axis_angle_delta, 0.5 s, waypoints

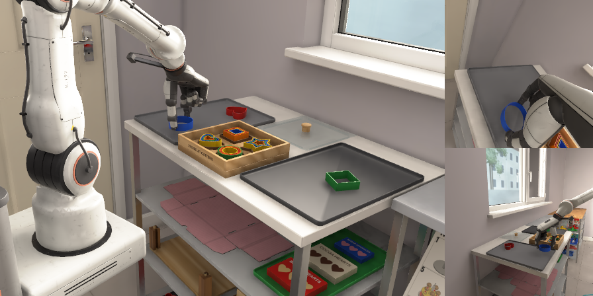R 557 138 906, 1 1 -100, 95 31 1, 46, tips 21 20 176, 21 113 178, 9 62 99, -14 57 87, -30 57 79. Base. Camera -435 -804 1391, 72 57 -39, 63 -78 3

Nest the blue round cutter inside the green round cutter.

position: -1.5 -5.7 3.3; rotation: -0.09 0.06 0.99 2.8; gripper: 4.3; thumb: 0.0 0.2 0.0; index: 0.1 -0.1 0.0; middle: 0.0 0.0 0.1; ring: 0.0 0.1 0.1; little: 0.0 0.0 0.1
base: 0.0 0.0 0.0
